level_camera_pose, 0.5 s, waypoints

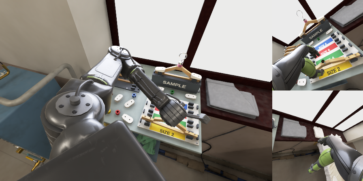R 517 240 154, 0 100 0, 81 0 59, 96, tips 15 -12 123, 21 106 124, 4 106 125, -13 107 122, -28 104 102. L 162 512 295, 5 100 1, -26 3 -97, 52, tips 15 -13 124, 24 -79 126, 6 -81 125, -10 -41 63, -22 -39 57. Base. Head 54 48. Camera 639, 0 74 67, 100 0 0
R629560288500600500581500559096t500500500i500500500m500500500r500500500l500500500 L541628324505600501474503403052t500500500i500500500m500500500r500500500l500500500 B500500500 E500500

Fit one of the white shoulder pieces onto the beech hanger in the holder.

R629560289500600500581500559096 L515632344502600502528502404051t500499500i500499500r500501503l500500502
